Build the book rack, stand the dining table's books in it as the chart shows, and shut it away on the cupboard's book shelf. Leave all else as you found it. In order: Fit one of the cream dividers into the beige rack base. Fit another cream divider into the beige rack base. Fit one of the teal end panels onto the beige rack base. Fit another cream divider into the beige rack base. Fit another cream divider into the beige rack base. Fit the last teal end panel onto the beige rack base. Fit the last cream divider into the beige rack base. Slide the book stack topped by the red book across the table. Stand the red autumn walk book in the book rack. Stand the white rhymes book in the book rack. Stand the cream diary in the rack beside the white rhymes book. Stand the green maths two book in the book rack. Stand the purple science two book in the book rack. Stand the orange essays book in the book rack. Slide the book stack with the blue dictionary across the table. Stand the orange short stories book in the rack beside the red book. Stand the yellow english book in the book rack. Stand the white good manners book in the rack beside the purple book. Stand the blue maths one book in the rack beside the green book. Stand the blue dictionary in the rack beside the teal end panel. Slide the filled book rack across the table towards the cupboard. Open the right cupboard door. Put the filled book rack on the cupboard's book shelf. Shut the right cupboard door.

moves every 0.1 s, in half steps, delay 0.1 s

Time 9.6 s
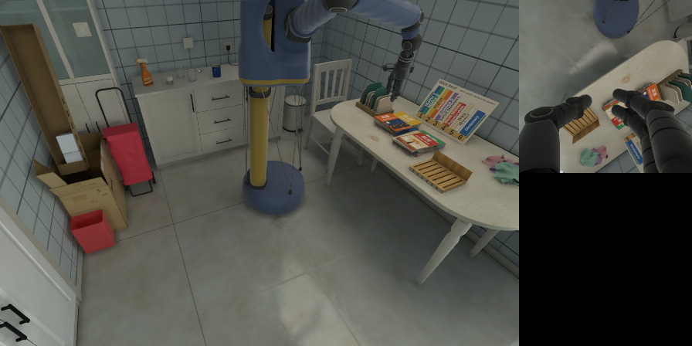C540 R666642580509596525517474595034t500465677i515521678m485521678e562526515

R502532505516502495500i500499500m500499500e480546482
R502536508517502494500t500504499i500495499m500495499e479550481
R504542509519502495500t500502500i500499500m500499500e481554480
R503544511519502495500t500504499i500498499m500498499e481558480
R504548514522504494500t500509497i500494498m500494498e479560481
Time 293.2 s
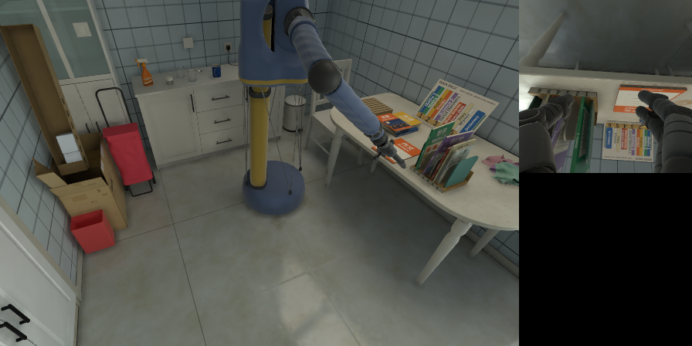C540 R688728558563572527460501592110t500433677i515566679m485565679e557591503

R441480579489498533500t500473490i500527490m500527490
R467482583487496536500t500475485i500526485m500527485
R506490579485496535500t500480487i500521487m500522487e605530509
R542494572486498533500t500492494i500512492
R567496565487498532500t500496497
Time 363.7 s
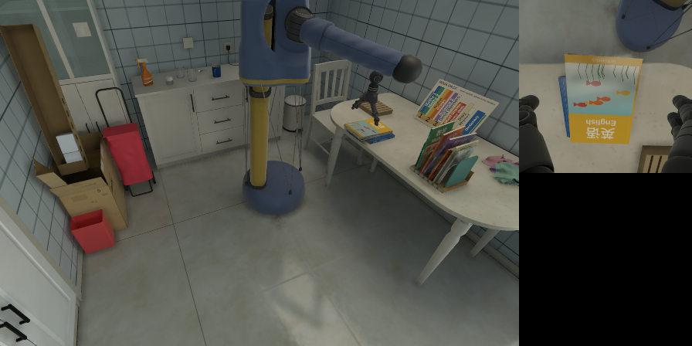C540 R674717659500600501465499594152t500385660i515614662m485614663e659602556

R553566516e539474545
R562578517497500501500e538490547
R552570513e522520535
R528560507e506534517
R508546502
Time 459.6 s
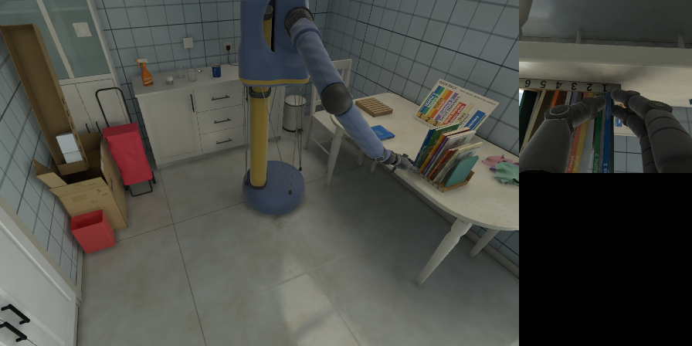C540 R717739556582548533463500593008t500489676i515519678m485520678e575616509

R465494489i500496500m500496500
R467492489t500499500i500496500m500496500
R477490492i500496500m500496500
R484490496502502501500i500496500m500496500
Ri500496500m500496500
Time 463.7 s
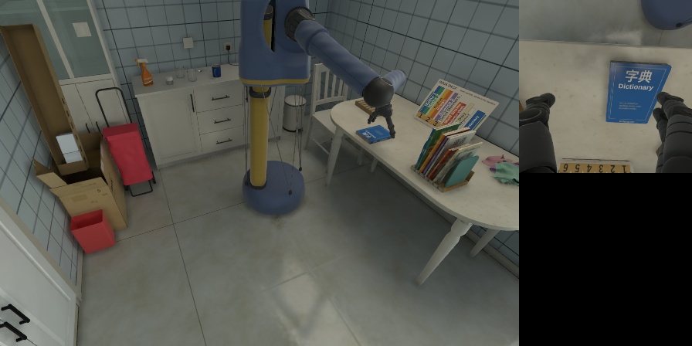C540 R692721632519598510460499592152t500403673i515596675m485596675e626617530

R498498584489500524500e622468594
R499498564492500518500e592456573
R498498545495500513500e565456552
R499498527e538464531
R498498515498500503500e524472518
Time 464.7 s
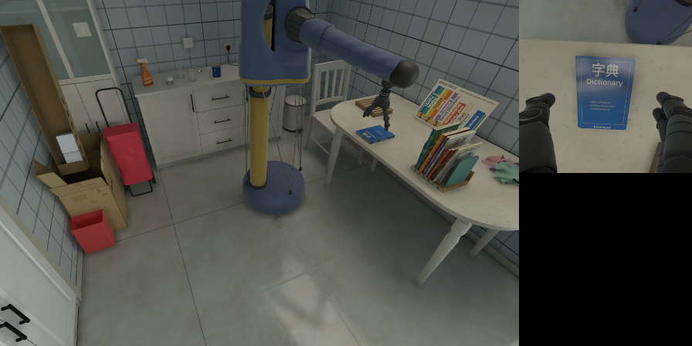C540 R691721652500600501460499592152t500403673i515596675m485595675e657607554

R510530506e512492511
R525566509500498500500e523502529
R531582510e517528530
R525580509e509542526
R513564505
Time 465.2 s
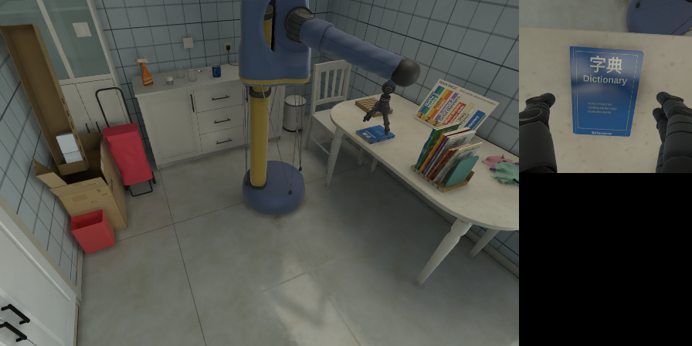C540 R696733654499600500459499591152t500403673i515596675m485595675e661608559

R503548504
R499526502
R499510502
R501498503500500500500
Rt500502501i500498501m500497501
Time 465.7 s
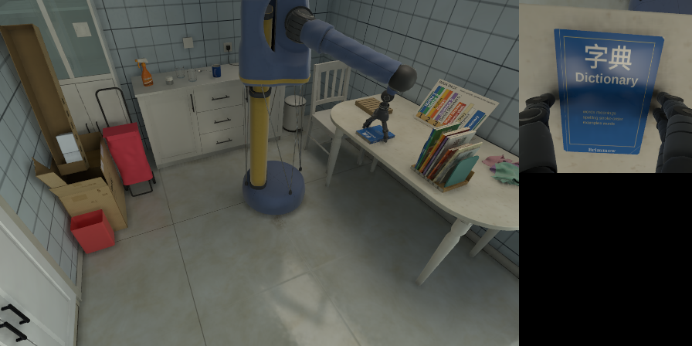C540 R698745654500600501459499591152t500403673i515596675m485595675e661615562

R499496502t500510503i500490503m500489503
Rt500511503i500489503m500489503
Ri500490502m500490502
Ri500488500m500489500
Rt500507500i500495500m500496500
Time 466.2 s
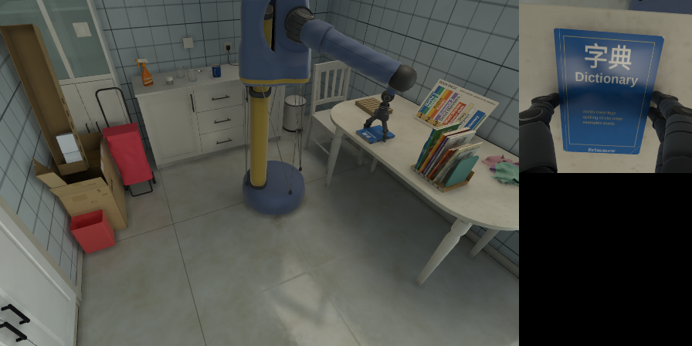C540 R698745654499600501459499591150t500413676i515586678m485585678e661615562

Rt500500501i500501500m500501500
Rt500505503i500499502m500499502
Rt500509504i500494503m500493503
Rt500510503i500492502m500492502
R497498501t500510503i500491502m500491502
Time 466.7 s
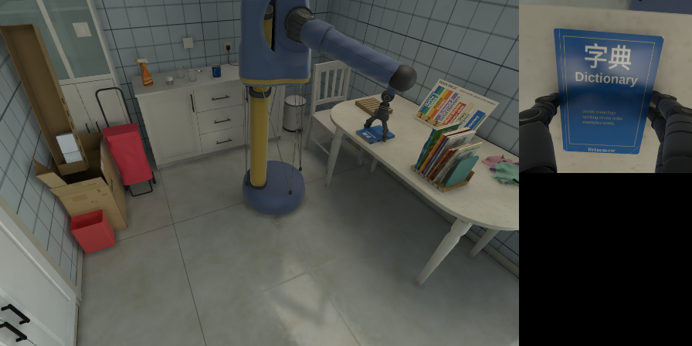C540 R698744654499600501459499591146t500414677i515582678m485582678e661615562

R489498487500510500500t500510502
R477498468500524500500
R468498455500532500500
R465498453500534500500
R465498453500534500500
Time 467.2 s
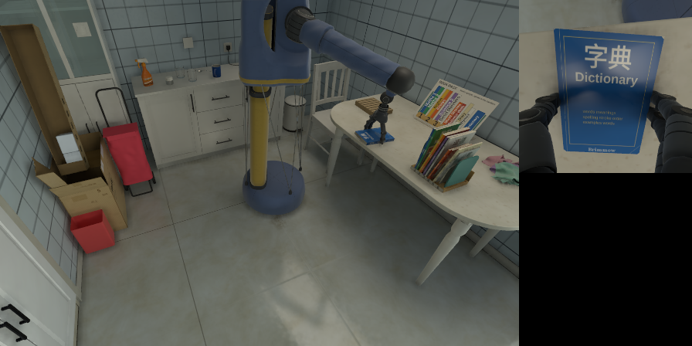C540 R694744647499600501475499597143t500416677i515581679m485581679e656615557

R465498453500532500500
R466498454500532500500e459498459
R467498456500534500500e461494460
R470498460500530500500
R474498465499526502500
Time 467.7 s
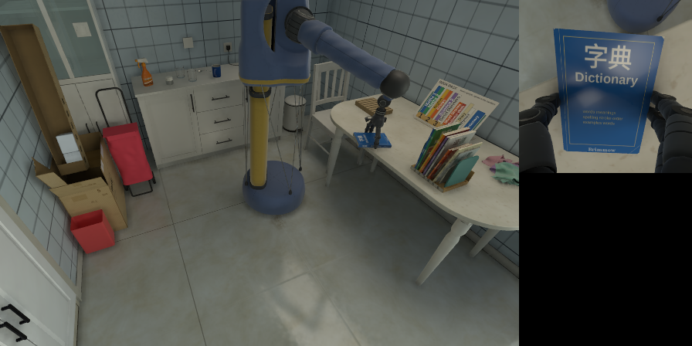C540 R686744635500600501505499600143t500416677i515582678m485582679e646615545

R480498475499518502500
R485498482500512500500
R490498490500508500500
R494498494
hold
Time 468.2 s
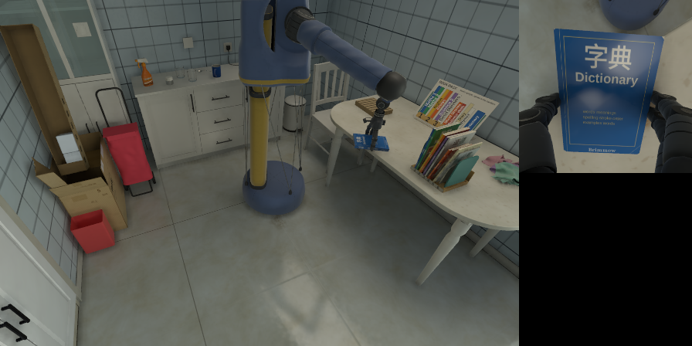C540 R682744629500600501518499598143t500416677i515582678m485582679e640615539

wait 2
Rt500505502i500495501m500495501
Rt500501500i500499500m500499500
Rt500499500i500501500m500501500
Rt500498500i500503500m500503500
Rt500497500i500504500m500504500
Rt500498501i500506500m500506500
Rt500492498i500509498m500509498
hold
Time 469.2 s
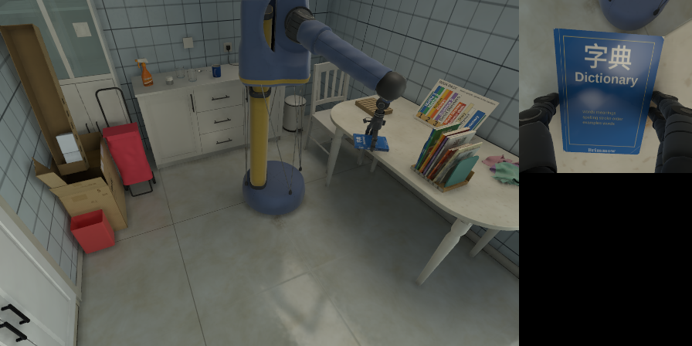C540 R682745629500600501518499598152t500411677i515587678m485587678e640615539

hold
hold
hold
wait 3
R499482502t500511502i500493502m500493502
R499448502498498499500t500516502i500488502m500488502
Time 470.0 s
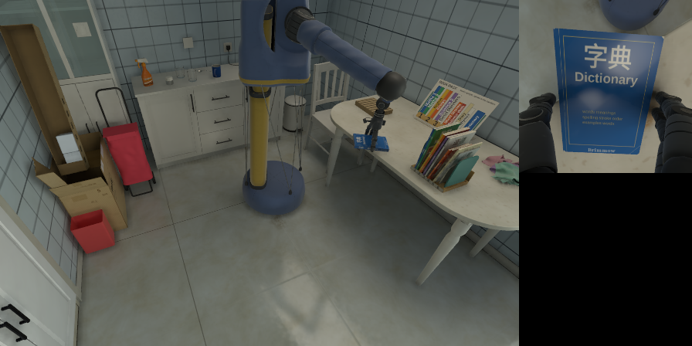C540 R682745629500600501518499598152t500404675i515594676m485594676e640615539

R499430502498490499500t500514501i500490501
R498448503500476500500t500510500i500488500m500488500
R496476503500464500500t500506500i500488500m500489500
R499490502499460502500t500505500i500488500m500489500e504484497
R499490502499460502500t500504500i500488500m500489500
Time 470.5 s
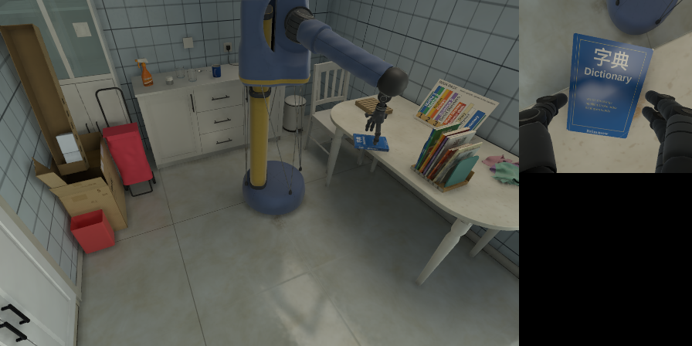C540 R682734629500600501502499600129t500424677i515575678m485575678e639609537

R501488503500462500500t500505500i500488500m500489500
R496488503500462500500t500507500i500488500m500489500
R496488503500460500500t500508500i500488500m500489500
R498490503500460500500t500508500i500488500m500489500
R499490502500462500500t500509500i500488500m500489500
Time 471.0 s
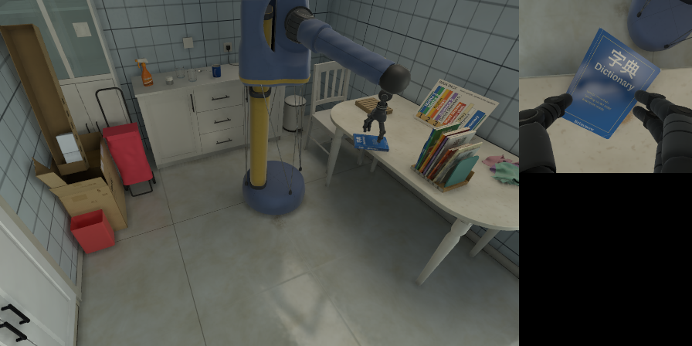C540 R682731629499600501467499594102t500433677i515557678m485559678e640606537

R499490502498462499500t500509500i500488500m500488500
R497490501498462499500t500509500i500488500m500488500e503486499
R495490502500462500500t500509500i500488500m500488500
R495490502500460500500t500509500i500495500m500489500
R495490502500460500500t500511500i500495500m500494500
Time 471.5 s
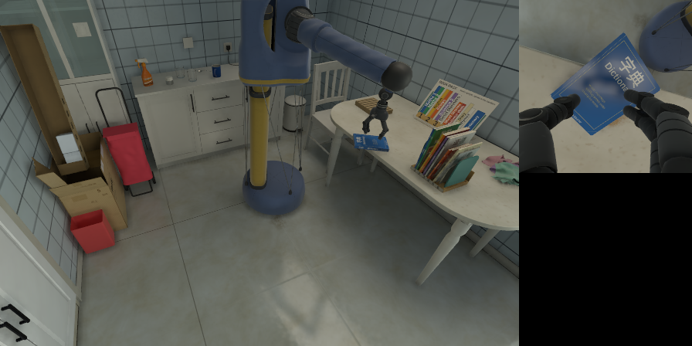C540 R681730629499600501436499577071t500447677i515539678m485541678e641603538

R495492502500462500500t500512500m500496500
R493492501500462500500t500512500
R491492500498462499500t500504499i500495499m500495499
R488492500498464495500t500502500i500499500m500499500
R482492499499466486500t500503500e477490480
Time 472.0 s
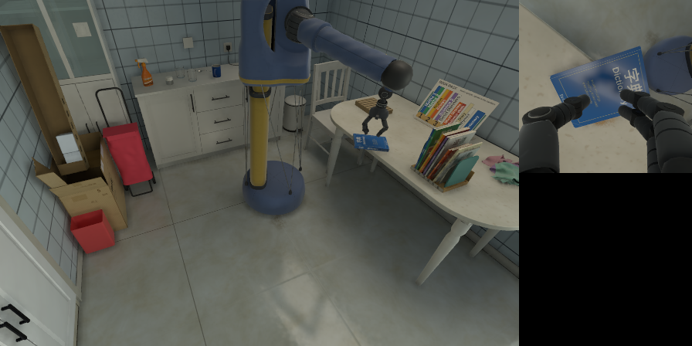C540 R680728629500600500413499549048t500462677i515533678m485533678e641602537

R477492496498468478500t500503500e462494469
R473492494498468476500i500501500m500501500
R471494495498468476500
R468496496499470477500
R466498495499470477500
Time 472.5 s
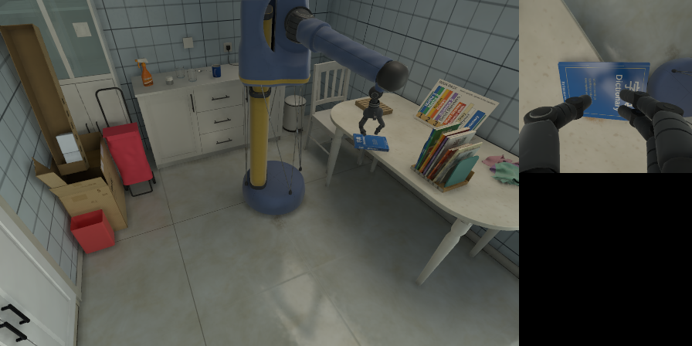C540 R675727627517599501404516521046t500465677i515533678m485533678e632601530

R466498495500468475500
R466498495500468475500
R464498494500468475500
R464498494499468477500
R464500494499468477500
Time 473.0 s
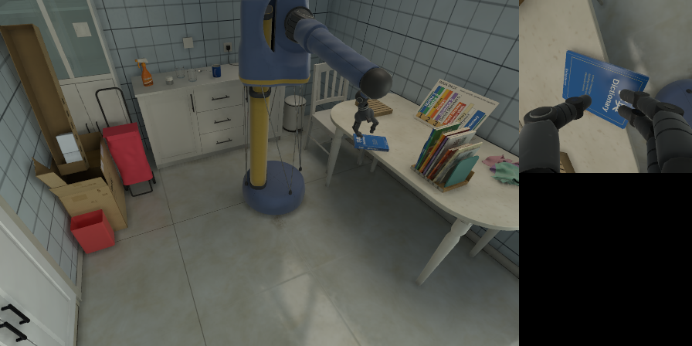C540 R668727626536593508407537494046t500465677i515533678m485533678e612604518

R467500493500468475500
R468498491500468475500
R468498491500468475500
R470498492501468473500
R470498492503468474500
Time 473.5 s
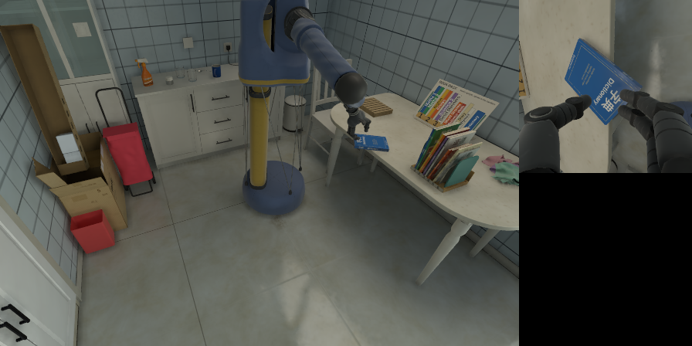C540 R660727624550584519422554468046t500465677i515533678m485533678e585605509

R468498491501468473500
R467498493501468473500
R467498493501468473500
R470500492500468475500
R476500493500474479500
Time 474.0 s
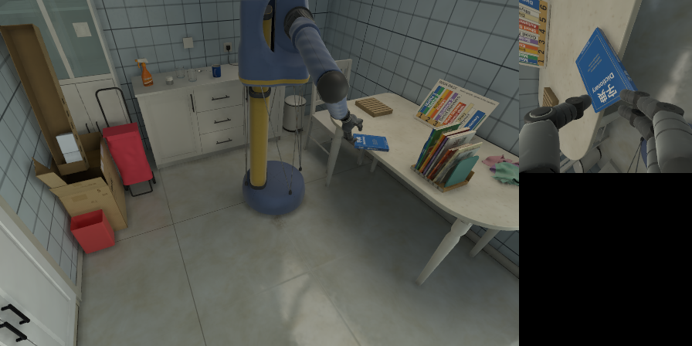C540 R653726622559573534445567451046t500465677i515533678m485533678e567602505

R480498495500480484500
R485498498500484488500
R489498499499490493500
R495498502500494496500
R496498503
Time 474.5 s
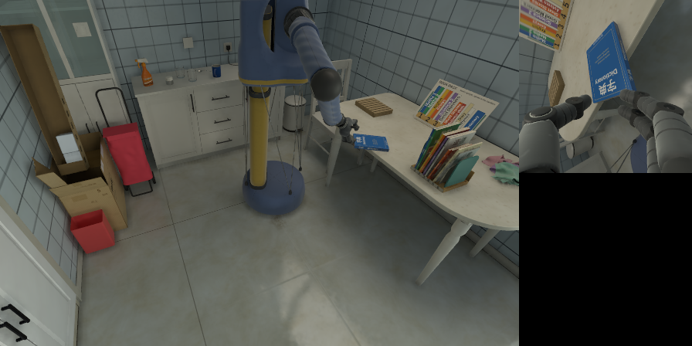C540 R648726620562564546467574441046t500465677i515533678m485533678e561600504

hold
hold
R495512502511506492500
R490524501521512482500e527540509
R487532499524516477500
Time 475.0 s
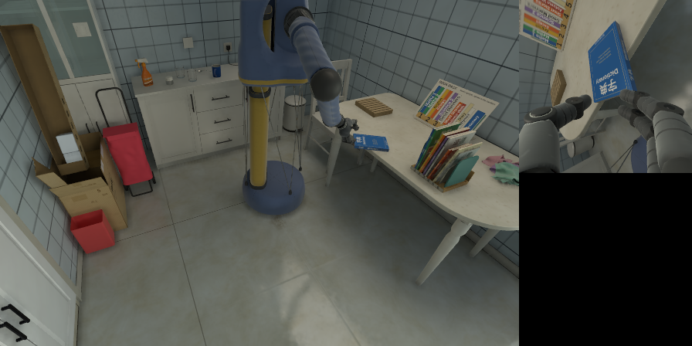C540 R647726620562563547468575442046t500465677i515533678m485533678e562601504

R489532499524516477500
R488534500526516478500
R488530500526516478500
R487530502524518477500
R490530501524518477500
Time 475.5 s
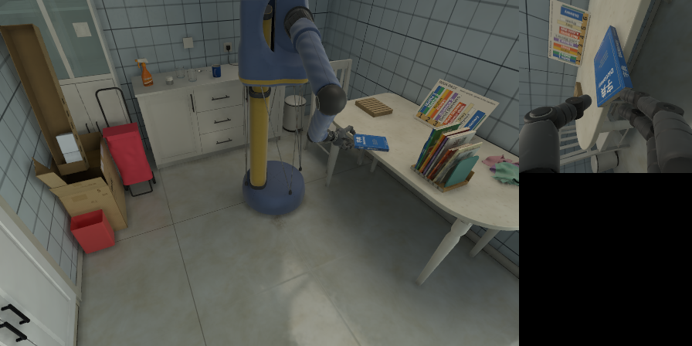C540 R645735619579537549478592467046t500465677i515533678m485533678e571619509

R495530504526516478500
R503530506526516478500e523612552
R519534515523518479500e518620561
R537538523522518481500e500620564
R548530525518514485500e485592551
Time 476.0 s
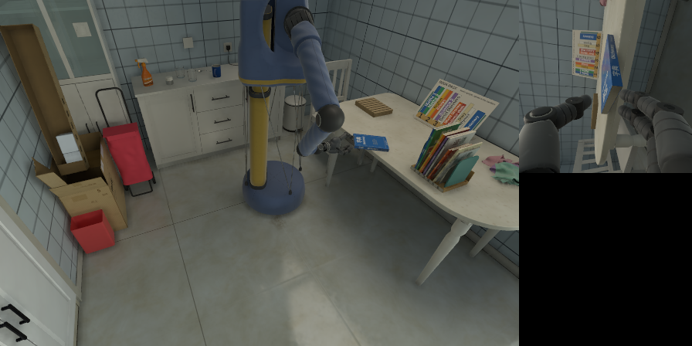C540 R646743620590510543493599491046t500465677i515533678m485533678e576646521

R549516523509508492500e481558533
R548504520e485528514
R546500519500502500500e489514508
R532498513e493508505
hold
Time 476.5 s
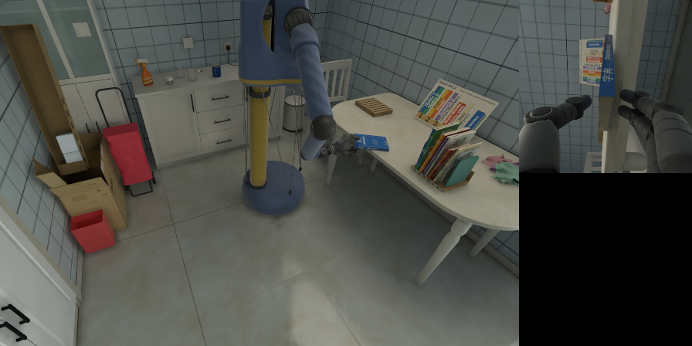C540 R659747625593500538500600500046t500465677i515533678m485533678e573661529

hold
Rt500503500i500497500m500496500
Rt500505500i500495500m500494500
Rt500505500i500495500
Rt500505500i500495500m500494500
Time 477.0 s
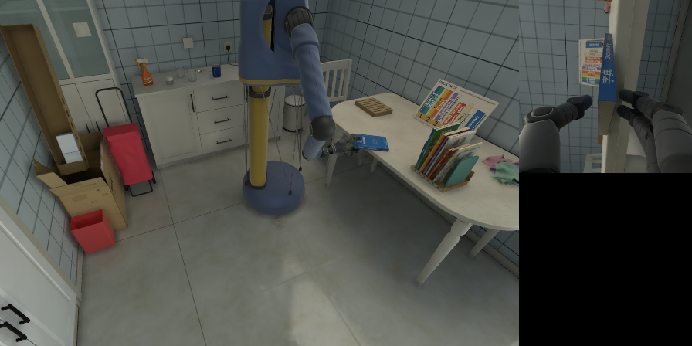C540 R660747626593500538500600500041t500467677i515531678m485530678e572661529

Rt500505500i500495500m500494500
Rt500505500i500495500m500494500
Rt500505500i500495500m500494500
Rt500505500i500495500m500494500
Rt500505500i500495500m500494500
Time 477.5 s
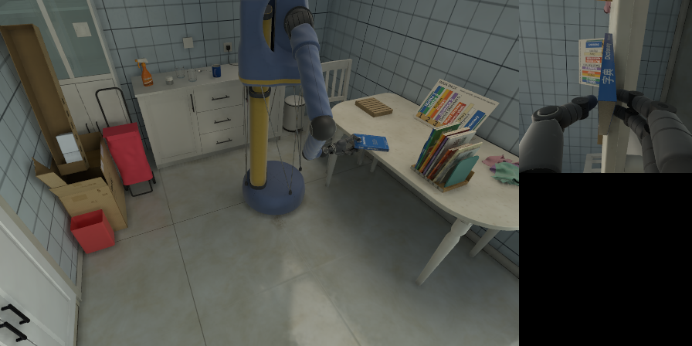C540 R661747626593500538500600500025t500475677i515523678m485522678e572661529

Rt500505500i500495500m500498500
Rt500505500i500495500m500500499
Rt500503499i500498499m500496498
Rt500511495i500492497m500489496
Rt500518492i500486494m500483494
Rt500521490i500483493m500481493
Rm500481493
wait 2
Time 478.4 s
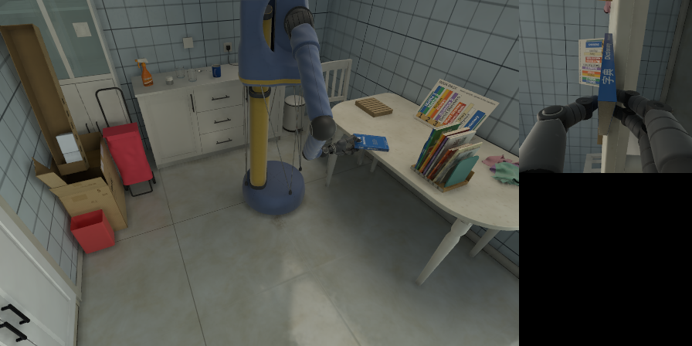C540 R661747626593500538500600500014t500481676i515518678m485518678e573661529

R502470501503500515500
R507444499506500531500
R513428498507500536500
R515428497508500539500
R520428497508500539500
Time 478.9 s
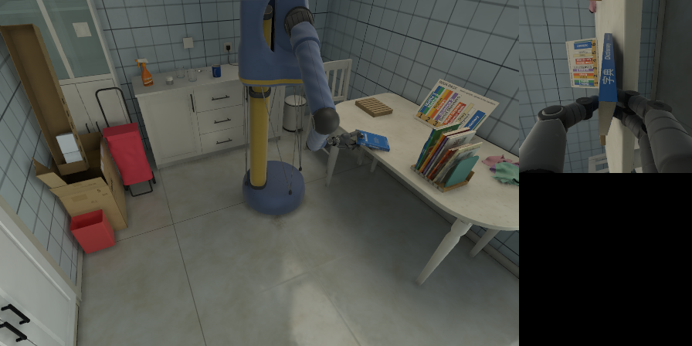C540 R663738626591518538479598504014t500481676i515518678m485518678e572647521

R523430497508500539500
R527434497508498539500
R532436495508498539500
R538438494508498539500
R541440493508500539500
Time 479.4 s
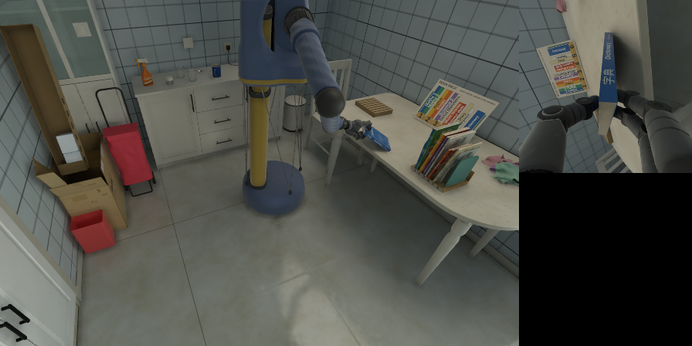C540 R670723625579546540447584510014t500481676i515518678m485518678e570620509

R543444492506500538500
R546448492506498538500
R551450492508498539500
R554454489508500539500
R557458489507500541500e553476504
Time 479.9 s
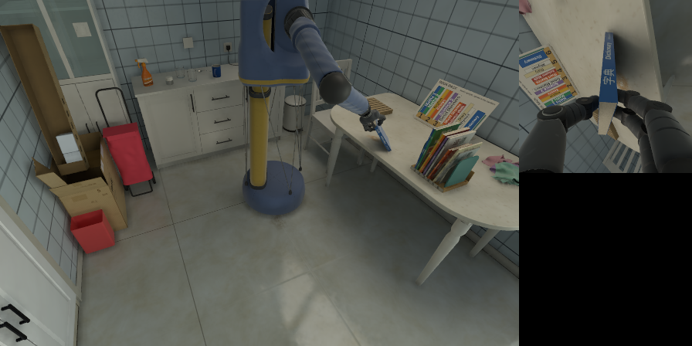C540 R681711623560567544422560514014t500481676i515518678m485517678e571604506

R560462488505500540500
R564462488506500542500
R566464489507500541500
R562466491507500541500
R556466490506502538500
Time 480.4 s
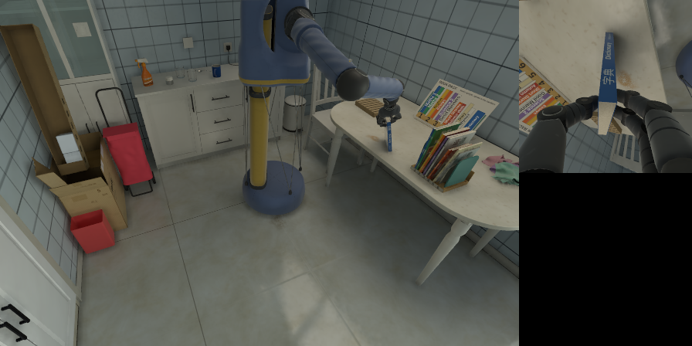C540 R696704620533581549406529516014t500481676i515518678m485517678e587601509

R524470486508512527500
R487478483511524518500
R454484479511532509500
R443486479511536504500
R443488475511536504500
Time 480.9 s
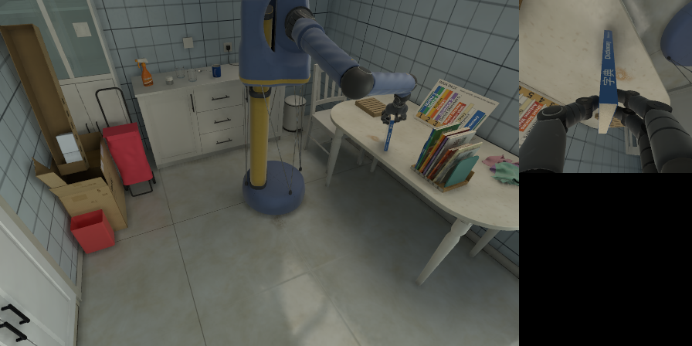C540 R695699615526582550407508535014t500481676i515518677m485517678e591600510

R447490472513536505500
R454490467511536504500
R458492456510536503500
R466492430509530500500
R473490405507526499500
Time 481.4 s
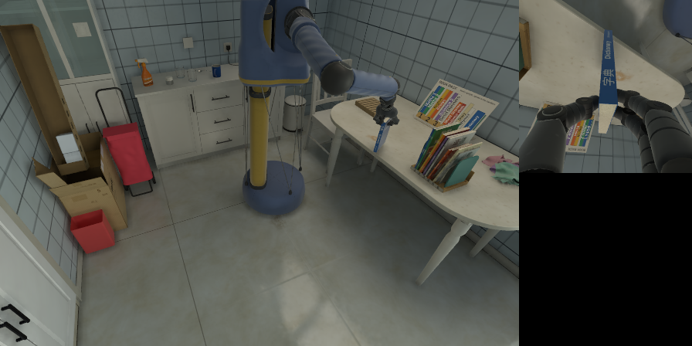C540 R684698605539579547423500564014t500481676i515518677m485518678e570593504

R483490392505524498500
R493492390505522498500
R497494391505520498500
R499492392504522497500
R497492388504522497500
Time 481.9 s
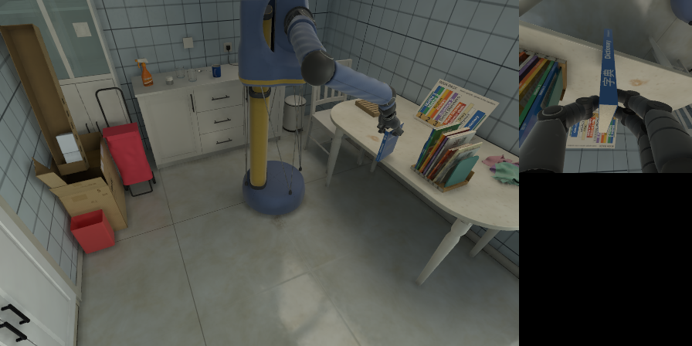C540 R682697579547577543436497577014t500481676i515518677m485518678e550583503

R496492390504522497500e455482502
R502492391504520497500
R510492393502520497500
R521494393502516497500
R533494397502512497500
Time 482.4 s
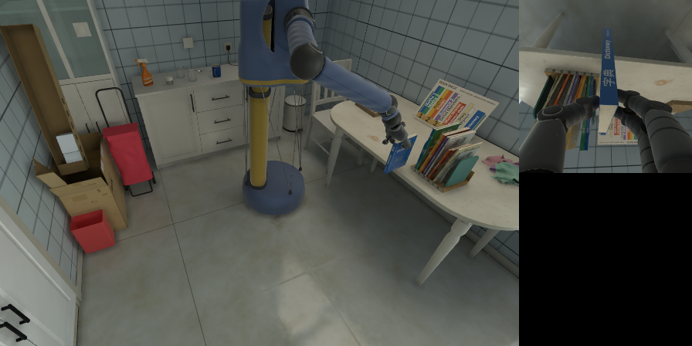C540 R684697547556575535453495588014t500481676i515518677m485518679e540578503

R539494398502510497500
R537494402502510497500
R530494414500508496500
R526494430500506496500
R519492451499506497500
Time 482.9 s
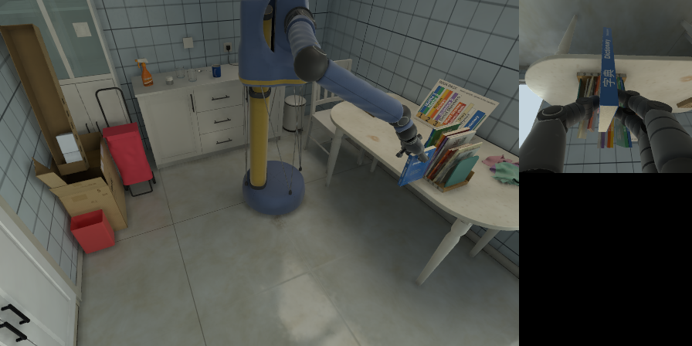C540 R694697521560573532459494591014t500481676i515518677m485518679e543580503

R514492467
R507492483
R502494492501502498500
hold
hold
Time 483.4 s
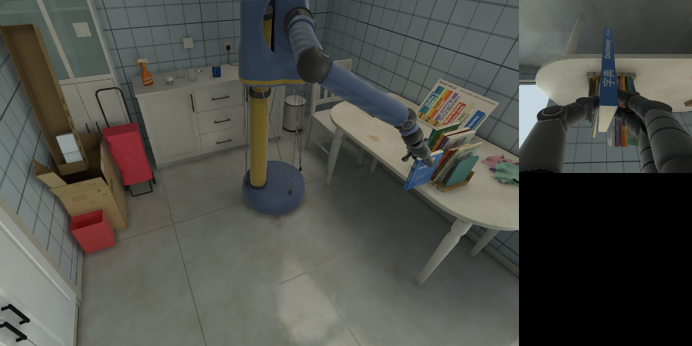C540 R697697514561573531462494592014t500481676i515518677m485518679e546581503

hold
hold
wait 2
R498492503
hold
hold
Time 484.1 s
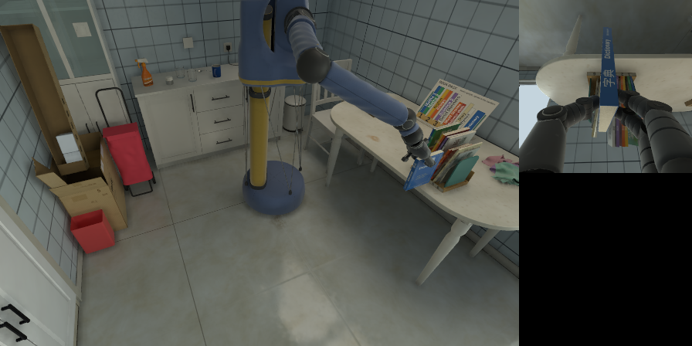C540 R697697514562573531462494592014t500481676i515518677m485518679e546581503

hold
R523494479501486498500
R551494458503472499500
R566494448503466502500
R567494451503468502500e620550508
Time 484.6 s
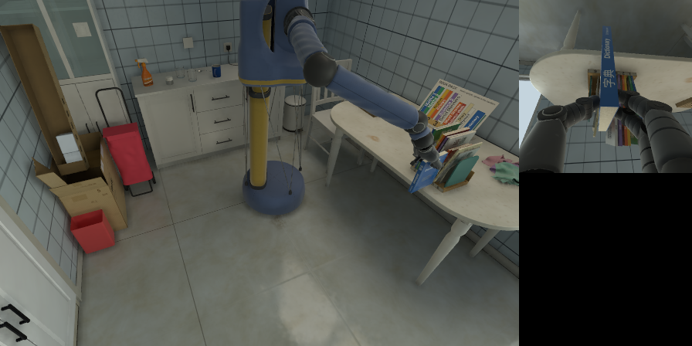C540 R704697509557572539450493586014t500481676i515518677m485518679e553585503

R561492456502472501500
R558486466501474498500
R544488488500484500500
R534490505
R527492513
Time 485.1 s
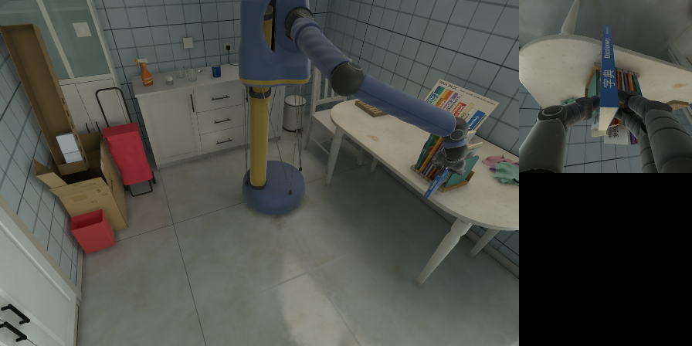C540 R718696501547572551434490574014t500481676i515518677m485518679e579594506

R524494514
R518494505
R509494496
R503494490
R499494493501502498500t500520491m500480491
